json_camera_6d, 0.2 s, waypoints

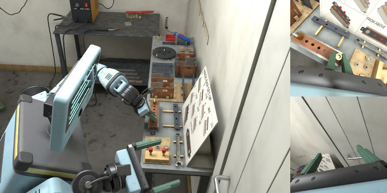R 53 173 703, 92 -18 36, 36 77 -52, 110. L 43 103 1367, 57 56 60, 22 60 -77, 17. Base. Camera 1827, 1 -79 -61
{"right": {"position": [0.053, 0.173, 0.703], "rotation": [0.186, -0.608, -0.772, 0.355, 0.774, -0.524], "gripper": 0.110}, "left": {"position": [0.043, 0.103, 1.367], "rotation": [0.794, -0.569, -0.214, 0.221, 0.598, -0.770], "gripper": 0.017}, "base": [0.000, 0.000, 0.000]}

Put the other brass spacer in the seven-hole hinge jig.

{"right": {"position": [0.053, 0.173, 0.703], "rotation": [0.186, -0.608, -0.772, 0.355, 0.774, -0.524], "gripper": 0.110}, "left": {"position": [0.043, 0.107, 1.370], "rotation": [0.794, -0.569, -0.214, 0.221, 0.598, -0.770], "gripper": 0.000}, "base": [0.000, 0.000, 0.000]}
